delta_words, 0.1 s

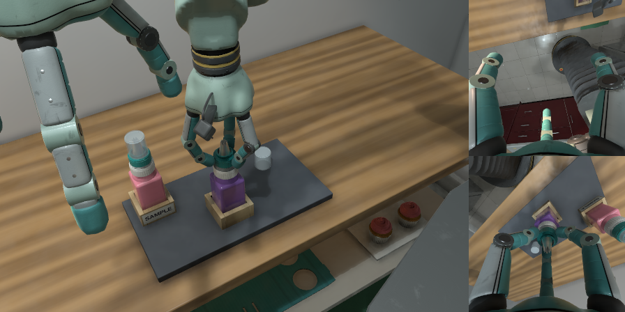R -36 415 467, 0 100 0, -77 0 64, 31, tips 0 -23 147, 21 13 147, -21 11 148. L -120 185 239, 0 100 0, 67 0 74, 142, tips 0 82 147, 71 -41 147, -71 -41 147. Base. Camera 562, -4 67 74, 100 5 0

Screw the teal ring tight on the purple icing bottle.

R right 0 ccw 3 close 16t500508496i490494495m512494494 L right 0 tipaway 0 B500500500
